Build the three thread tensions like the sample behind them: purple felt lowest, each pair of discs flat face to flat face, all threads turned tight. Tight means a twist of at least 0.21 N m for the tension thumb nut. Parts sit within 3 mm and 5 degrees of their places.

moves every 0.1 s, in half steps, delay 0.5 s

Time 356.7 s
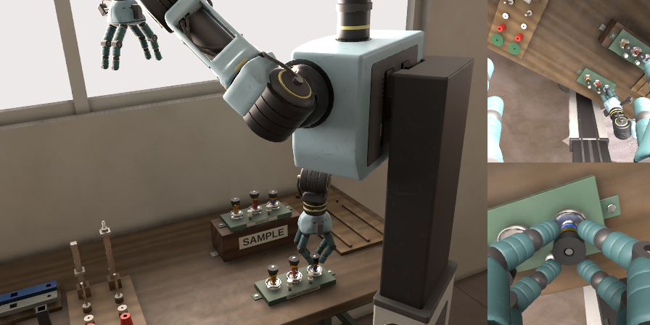C522 R538679513499600500598501522013t518485631i519515631m481515631r481486631e567596578 L431546528500600500559500580112t519566631i519434631m481434631r481566631e467511463

Rt500504500i500495500r500505500
Rt500505500i500498500m500496500r500501500
Rt500504498i500493497m500494497r500507497
Rt500507496i500487493m500487494r500514493
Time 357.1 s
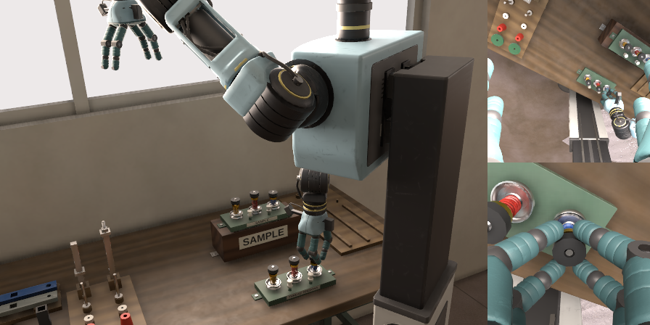C522 R537679513500600500558500582005t518489631i519511631m481511631r481490631e557590578 L431546528500600500559500580112t519566631i519434631m481434631r481566631e467511463

R501500498500504500500t500507495i500486492m500487493r500515492
R499498497500524500500t500508496i500485493m500487493r500515492
R499498497500552500500r500515493
R499498497500588500500
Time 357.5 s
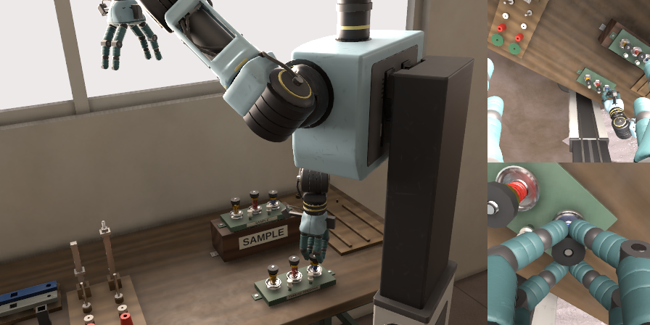C522 R538679513500600500543500590000t519492631i519508632m481507631r481492632e554588578 L431546528500600500559500580112t519566631i519434631m481434631r481566631e467511463

R501498498502618501500t500508497i500486493m500488495r500513494
R501498498500640500500t500507497i500486492m500486493r500514493
R501498498500648500500t499509496i500485491m500484491r500515491
R501498498500652500500i500484491m500484491r500516491
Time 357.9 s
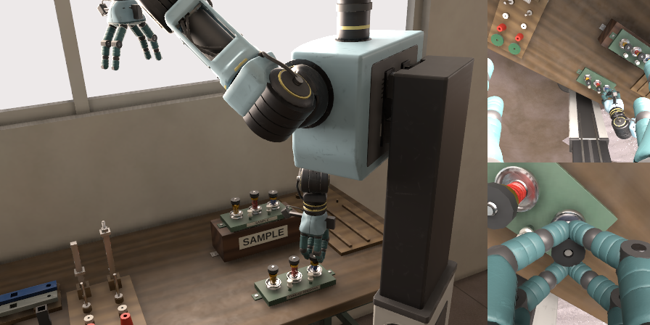C522 R538679513500600500546500589000t519494630i519506631m481505630r481494631e555588578 L431546528500600500559500580112t519566631i519434631m481434631r481566631e467511463

R501498498502652501500
R501498498502652501500
R501498498502652501500
R501498498500654500500
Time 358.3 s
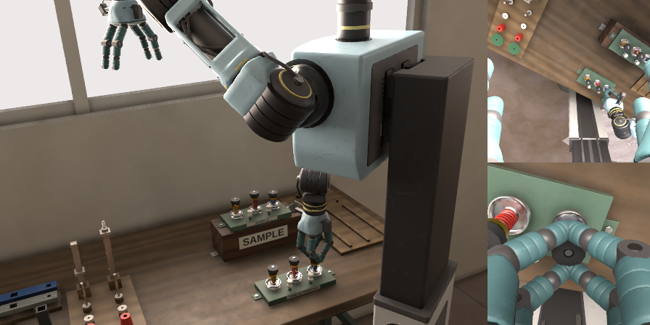C522 R538679513500600500585500553000t519496629i519503630m481504630r481498630e562593578 L431546528500600500559500580112t519566631i519434631m481434631r481566631e467511463

R501498498500654500500
R501498498500654500500
R501498498500652500500i500484491m500483491
R501498498500652500500
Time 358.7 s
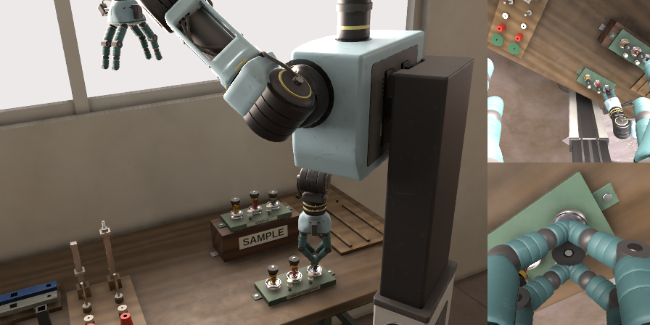C522 R538679513500600500597500474000t519497629i519503630m481504630r481498630e572599576 L431546528500600500559500580112t519566631i519434631m481434631r481566631e467511463

R501498498502652501500
R501498498502652501500t499509495
R501498498502652501500
R501498498500654500500
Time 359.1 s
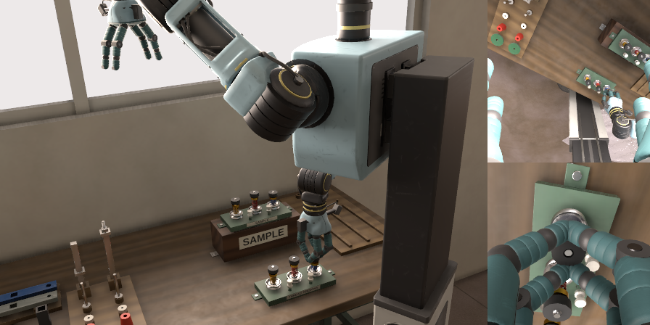C522 R538679513500600500547500412000t519496629i519503630m481503630r481498630e581604572 L431546528500600500559500580112t519566631i519434631m481434631r481566631e467511463

R501498498500654500500
R501498498500654500500
R501498498500652500500
R501498498500652500500
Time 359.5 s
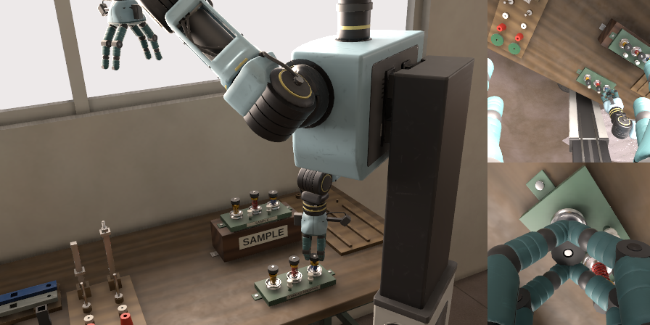C522 R538679513500600500468500405000t519496629i519503630m481503630r481498630e589608566 L431546528500600500559500580112t519566631i519434631m481434631r481566631e467511463

R502498497500652500500
R502498497502652501500e541512434
R502498497502652501500
R502498497502652501500
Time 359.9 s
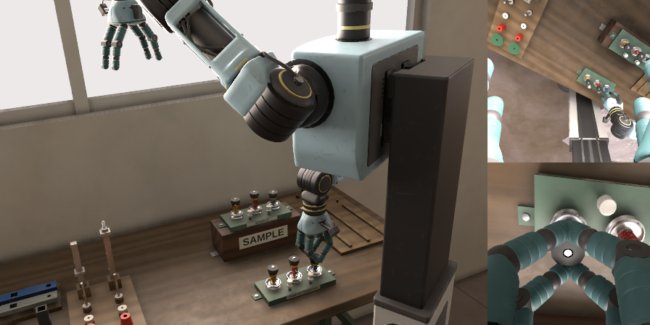C522 R537679513500600500409500459000t519496629i519502630m481503630r481498630e597611559 L431546528500600500559500580112t519566631i519434631m481434631r481566631e467511463

R502498497500650500500
R502498497500632500500t499505498i500490494m500490494r500510494
R502498497500608500500t499496501i500502499m500501499r500498499
R501498498502572501500t499490502i500511501m500509501r500489501
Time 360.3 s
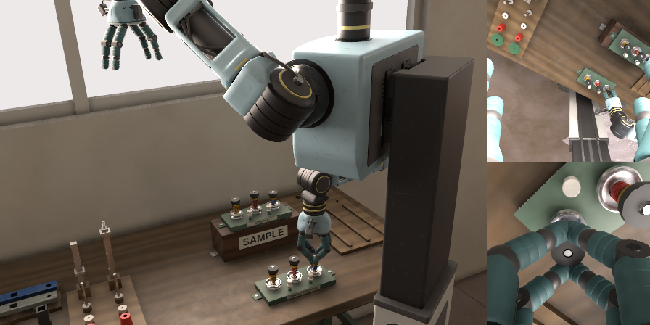C522 R537679513500600500408500538000t519496629i519502630m481503630r481498630e604614549 L431546528500600500559500580112t519566631i519434631m481434631r481566631e467511463

Rt499489502i500513502m500511501r500487502
R501498498t500490501i500513501m500511501r500487501
Rt500496500i500510501r500490501
Rt501500500i500504500m500502500r500497500
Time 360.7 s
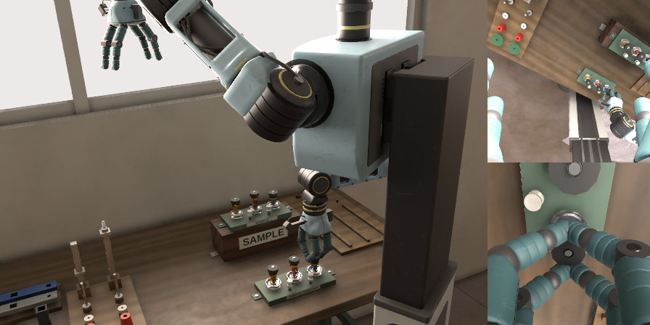C522 R538679513500600500462501593000t519496629i519502630m481504630r481498630e609615536 L431546528500600500559500580112t519566631i519434631m481434631r481566631e467511463

Rt500502500i500499500r500501500
Rm500499500
Rm500499500
R499500497
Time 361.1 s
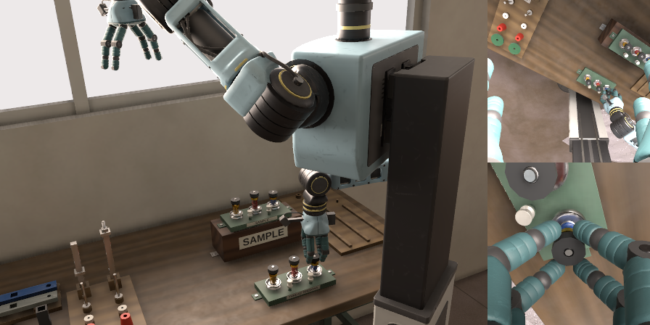C522 R538679513500600500493500600011t518486631i519513631m481513631r481487631e611615530 L431546527500600500559500580112t519566631i519434631m481434631r481566631e467511463

hold
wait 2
R501498498500474500500e493502524
R501498498500446500500
R500498500500410500500
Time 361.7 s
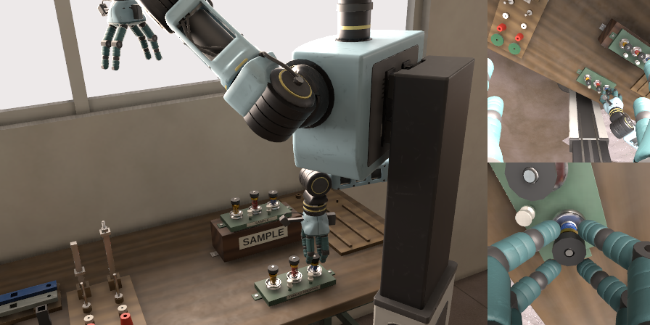C522 R538679513500600500493500600013t519486631i519515631m481515631r481485631e611615530 L431546527500600500559500580112t519566631i519434631m481434631r481566631e467511463

R500500500500380500500
R502500501500362500500
R503500499500352500500
R503500499498350499500e458488585
R503500499498348499500
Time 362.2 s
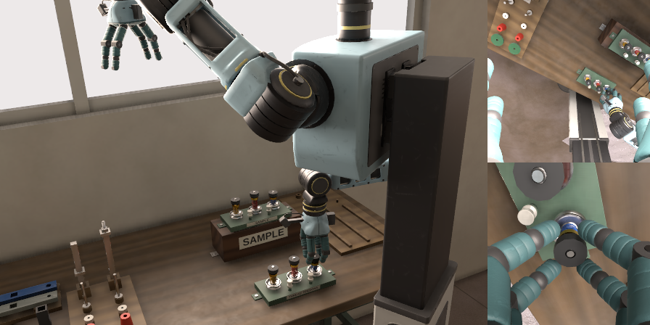C522 R537679513500600500483500599013t519486631i519515631m481515631r481485631e611615532 L431546527500600500559500581112t519566631i519434631m481434631r481566631e467511463

R502500501500348500500
R502500501500348500500
R502500501500348500500
R503500499501348498500
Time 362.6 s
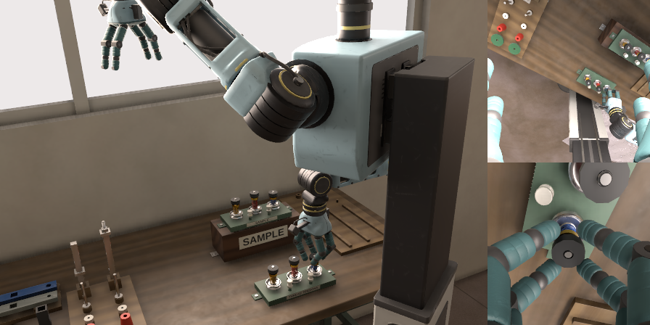C522 R537679513499600501425499566013t519486631i519515631m481515631r481485631e606615544 L431546528500600500559500580112t519566631i519434631m481434631r481566631e467511463

R503500499501348498500
R501498498501348498500
R501498498501348498500
R500498500501348498500
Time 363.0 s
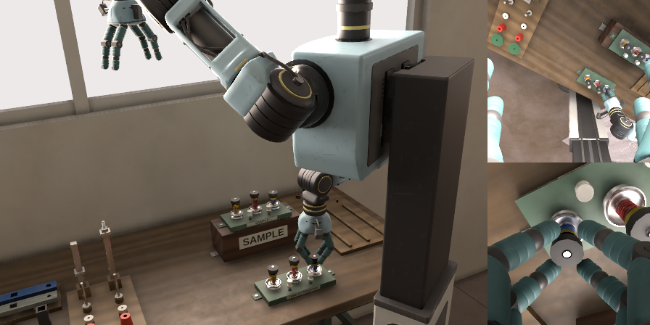C522 R537679513499600500400499490013t519486631i519515631m481515631r481485631e600612556 L431546528500600500559500580112t519566631i519434631m481434631r481566631e467511463

R501500498500348500500
R500500500500348500500
R503500499500348500500e443470536
R503500499501348498500
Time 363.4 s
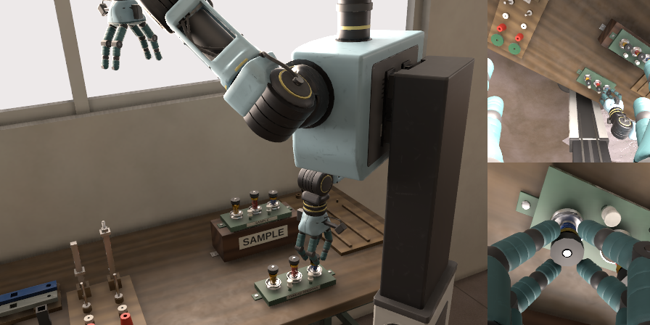C522 R537679513499600500439500421013t519486631i519515631m481515631r481485631e593609564 L431546528500600500559500580112t519566631i519434631m481434631r481566631e467511463

R500500500501348498500
R500500500501348498500
R501498498501348498500
R501498498500348500500
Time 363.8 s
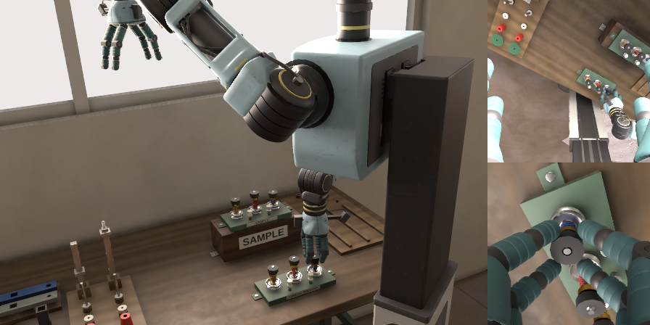C522 R537679513499600500516500401013t519486631i519515631m481515631r481485631e585606570 L431546528500600500559500580112t519566631i519434631m481434631r481566631e467511463

R503498499500348500500
R503500499500348500500
R502500501500348500500
R500500500501350498500t500505500i500495500m500495500r500505500
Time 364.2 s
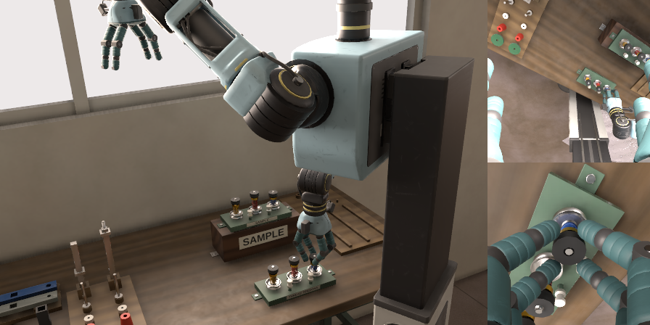C522 R537679513500600500583500444013t519486631i519515631m481515631r481485631e576601574 L431546528500600500559500580112t519566631i519434631m481434631r481566631e467511463

R500500500503368499500
R500498500503392499500t500505500i500495500m500495500
R503498499500430500500t500505500i500495500m500495500r500505500
R502498501500462500500t500505500i500495500m500495500r500505500
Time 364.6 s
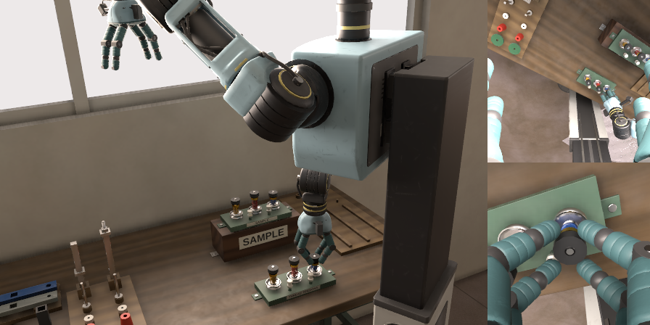C522 R537679513499600500598501522013t519486631i519515631m481515631r481485631e566596577 L431546528500600500559500580112t519566631i519434631m481434631r481566631e467511463

Ri500495500m500495500r500505500
R500500500t500503499i500496499m500496499r500503499
Rt500508496i500488494m500488494r500511494
Rt500512494i500482491m500482491r500517491
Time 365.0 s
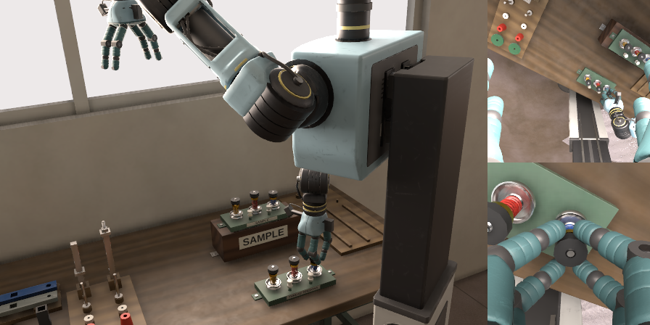C522 R537679513500600500558500582004t519491631i519511631m481510631r481490631e556590578 L431546528500600500559500580112t519566631i519434631m481434631r481566631e467511463

R501500498500504500500t500510495i500484492m500485492r500515492
R501498498500524500500t500510495i500483491m500484491r500516492
R499498497500552500500t500511494i500481490m500482490r500518491
R499500497500590500500
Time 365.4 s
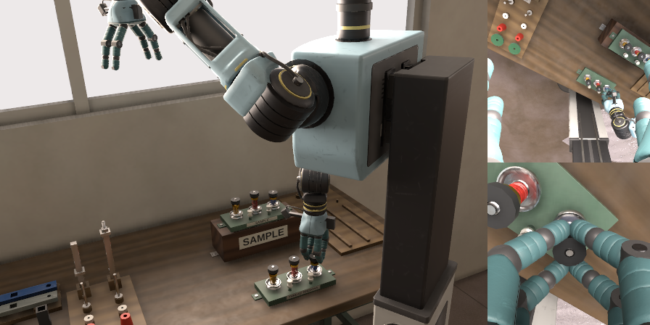C522 R538679513500600500543500590000t519494632i519508632m481507632r481492632e554588578 L431546528500600500559500580112t519566631i519434631m481434631r481566631e467511463

R499498497500620500500t499509495r500515491
R499498497500640500500
R501498498500648500500
R501498498500652500500
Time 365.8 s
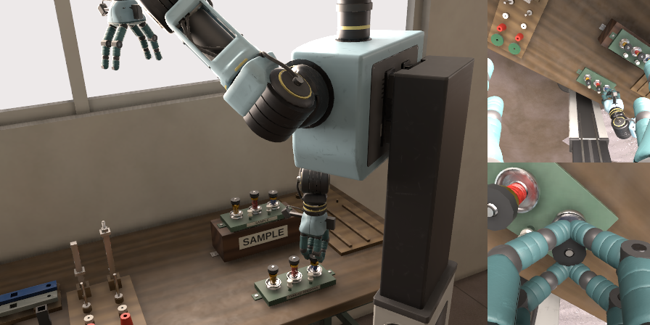C522 R538679513500600500548500588000t519498629i519504630m481503630r481496630e554588578 L431546528500600500559500580112t519566631i519434631m481434631r481566631e467511463

R501498498500652500500
R501498498500652500500
R501498498500652500500
R499498497500652500500
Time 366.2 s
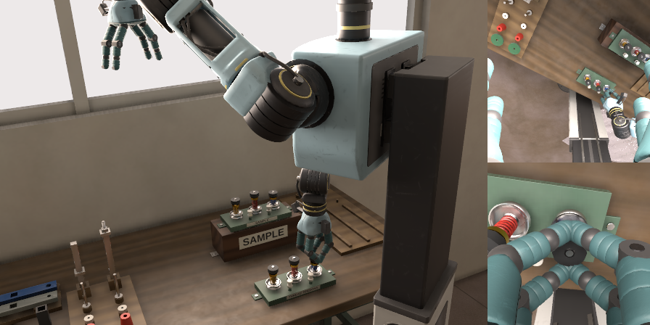C522 R537680513500600500590500544000t519499629i519505630m481503630r481497629e561593578 L431546528500600500559500580112t519566631i519434631m481434631r481566631e467511463

R499498497502654501500
R499498497502654501500
R499498497502654501500
R499498497499652502500
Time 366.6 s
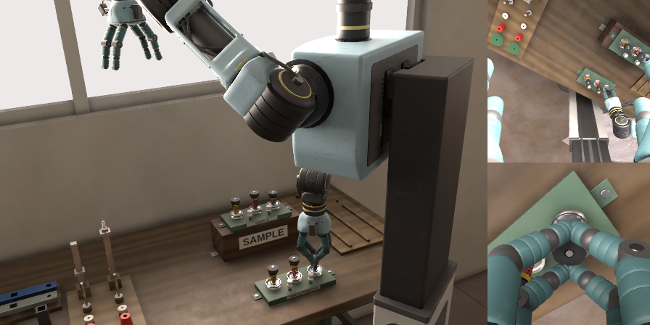C522 R537680513500600500594500465000t519499629i519504630m481503630r481497629e572599576 L431546528500600500559500580112t519566631i519434631m481434631r481566631e467511463

R499498497499652502500
R499498497500652500500r500515492
R499498497500652500500
R499498497500652500500
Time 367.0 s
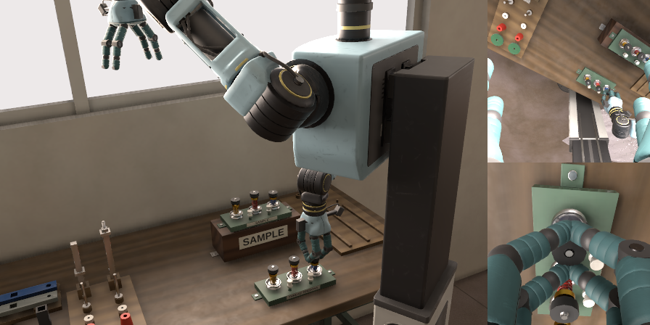C522 R538680513500600500538500407000t519498629i519504630m481503630r481497629e581604572 L431546528500600500559500580112t519566631i519434631m481434631r481566631e467511463

R499498497502654501500
R499498497502654501500
R499498497500654500500
R499498497500652500500
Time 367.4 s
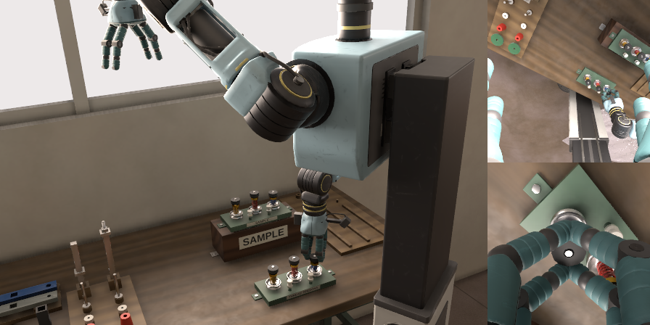C522 R538680513500600500459500409000t519498629i519504630m481503630r481497629e589608567 L431546528500600500559500580112t519566631i519434631m481434631r481566631e467511463

R499498497500652500500
R501498496502652501500e540512433
R501498496502652501500
R501498496502652501500
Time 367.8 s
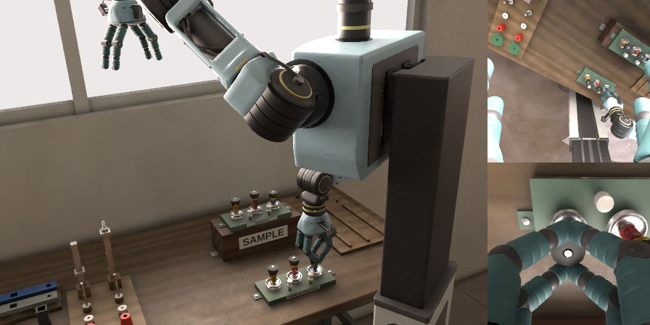C522 R537680513500600500405500468000t519498629i519504630m481502630r481496630e597611559 L431546528500600500559500580112t519566631i519434631m481434631r481566631e467511463

R501498496500650500500
R501498496500632500500t499505498i500490494m500491495r500509495
R499498497500608500500t499495500i500502498m500503499r500498499
R499498497502572501500t499489502i500510501m500511501r500490501
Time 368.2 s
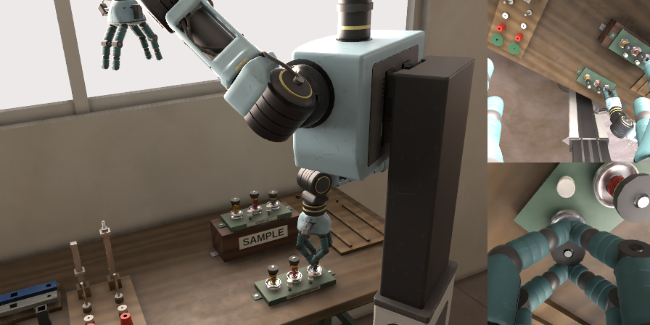C522 R538680513500600500412500547000t519498629i519504630m481502629r481497630e604614549 L431546528500600500559500580112t519566631i519434631m481434631r481566631e467511463

Rt499488502i500511502m500512502r500488502
R499498497t499489502i500512502m500512502r500487502
Rt500495500r500490501
Rt500499500i500502500m500502500r500496500
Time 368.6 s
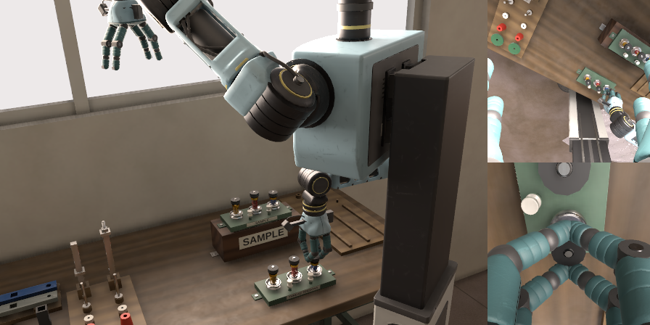C522 R538680513501600500470501595000t519498629i519504630m481503630r481497630e609615537 L431546528500600500559500580112t519566631i519434631m481434631r481566631e467511463

Rt500501500m500499500r500501500
R501500498500496500500
R501500498500476500500t500501500
R501500498500448500500i500499500e489502543
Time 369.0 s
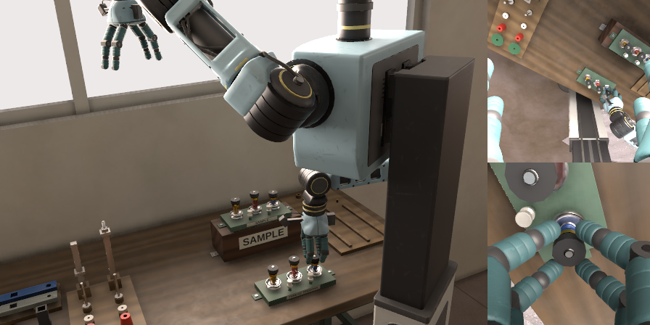C522 R537680513500600500493500600013t518485631i519514631m481515631r481486631e611615530 L431546527500600500559500580112t519566631i519434631m481434631r481566631e467511463

R501498498500410500500r500501500
R503498499500380500500
R502500501500362500500
R502500501500354500500
R502500501500350500500
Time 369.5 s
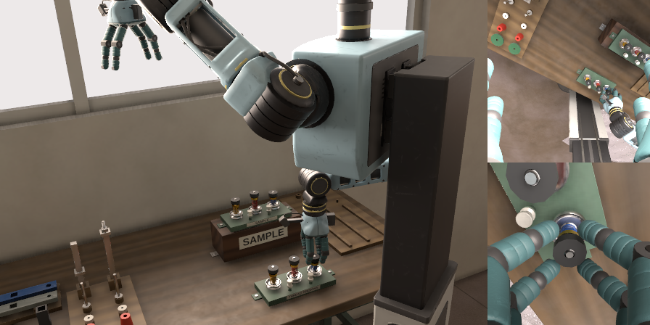C522 R537680513500600500490500600014t518485631i519515631m481515631r481485631e611615531 L431546527500600500559500580112t519566631i519434631m481434631r481566631e467511463

R503500499498348499500
R503500499498348499500
R503500499498348499500
R502500501500348500500e448482564
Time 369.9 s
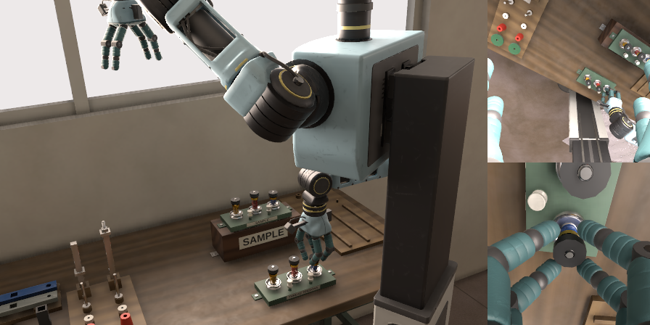C522 R537680513500600500440499580013t518486631i519514631m481515631r481486631e608615541 L431546528500600500559500580112t519566631i519434631m481434631r481566631e467511463

R502500501500348500500
R500500500501348498500
R501500498501348498500
R501498498501348498500
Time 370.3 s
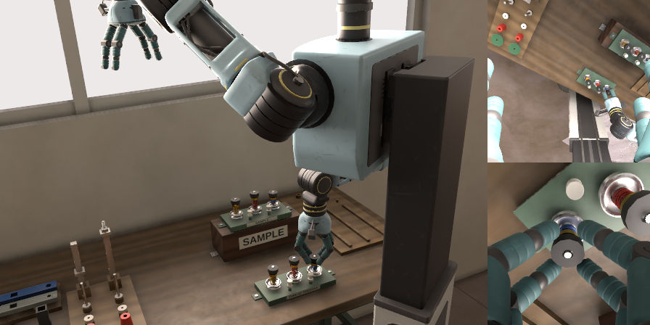C522 R537680513500600500401500511013t518486631i519514631m481515631r481486631e602613553 L431546528500600500559500580112t519566631i519434631m481434631r481566631e467511463

R503498499500348500500
R503498499500348500500
R503500499500348500500
R500500500500348500500
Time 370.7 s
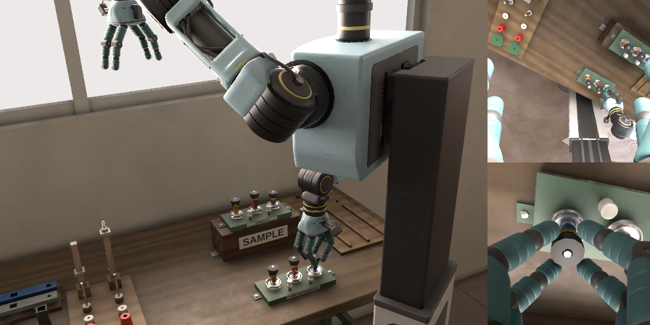C522 R537680513499600500424499435013t518486631i519514631m481515631r481486631e594610562 L431546528500600500559500580112t519566631i519434631m481434631r481566631e467511463

R501500498501348498500
R500500500501348498500
R501500498501348498500
R501500498500348500500
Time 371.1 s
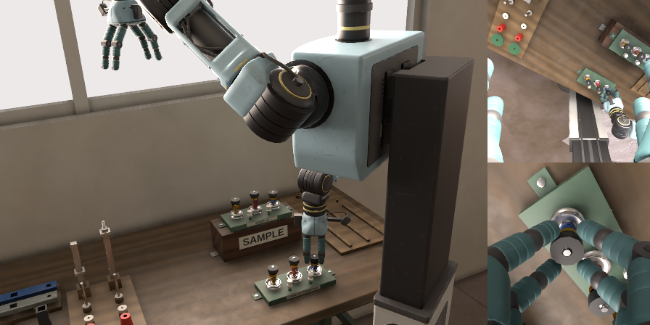C522 R537680513500600500495500400013t518486631i519514631m481515631r481486631e587607569 L431546528500600500559500580112t519566631i519434631m481434631r481566631e467511463

R501498498500348500500
R502498501500348500500
R500498500500346500500
R502500501500346500500
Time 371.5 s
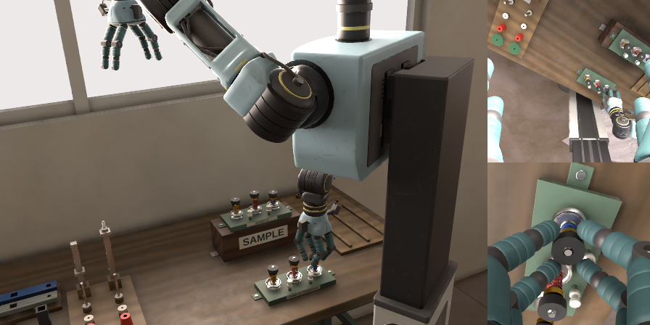C522 R537680513500600500569500428013t518486631i519514631m481515631r481486631e579603573 L431546528500600500559500580112t519566631i519434631m481434631r481566631e467511463

R503500499503350499500t500505500i500495500m500495500r500505500
R502500501503368499500
R503498499501392498500t500505500m500495500r500505500
R500498500500430500500t500505500i500495500m500495500r500505500
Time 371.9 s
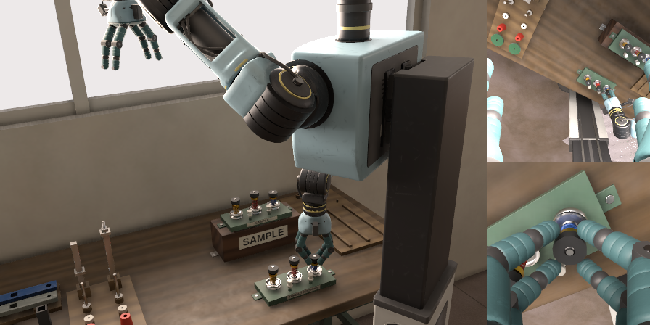C522 R537680513500600500600500501013t518486631i519514631m481515631r481486631e569598577 L431546528500600500559500580112t519566631i519434631m481434631r481566631e467511463

R501498498500462500500t500505500i500495500m500495500r500505500
Rt500505500i500495500m500495500r500505500
R501500498t500503498i500496498m500496498r500504498
Rt500507497i500489495m500489495r500511495
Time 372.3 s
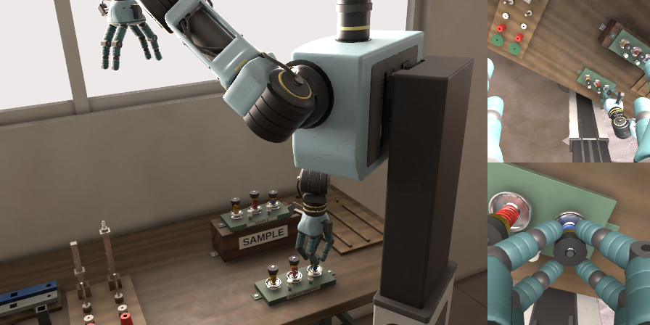C522 R537680513500600500569500573007t518489631i519512631m481512631r481488631e559592578 L431546528500600500559500580112t519566631i519434631m481434631r481566631e467511463

Rt500511495i500484492m500484492r500516492
R501500498500504500500i500485493r500515493
R501500498500526500500t500509496
R500500500500552500500
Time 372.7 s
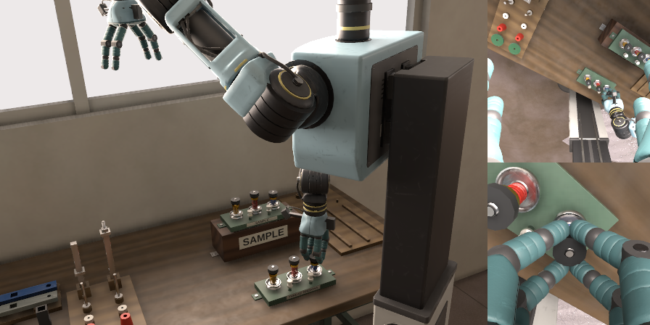C522 R538680513500600500544500590000t518493632i519508632m481508632r481493632e554589578 L431546528500600500559500580112t519566631i519434631m481434631r481566631e467511463

R501500498500590500500
R501498498500618500500
R501498498500638500500
R501498498500648500500t499507496i500487493m500486493r500513493
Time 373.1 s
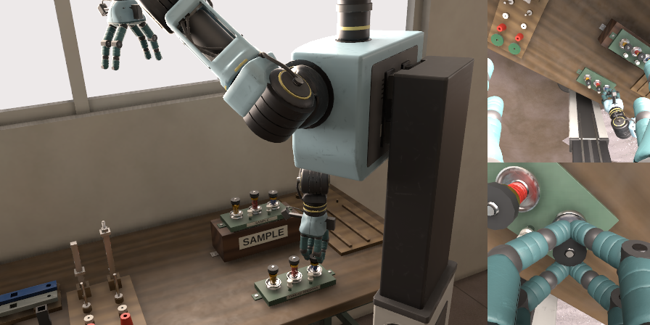C522 R538680513500600500544500590000t519496631i519507631m481506631r481494631e554589578 L431546528500600500559500580112t519566631i519434631m481434631r481566631e467511463

R501498498500652500500t499509496i500485492m500484492r500515492
R501498498500652500500t499510495i500483491m500483491r500516491
R501498498500652500500
R501498498500652500500
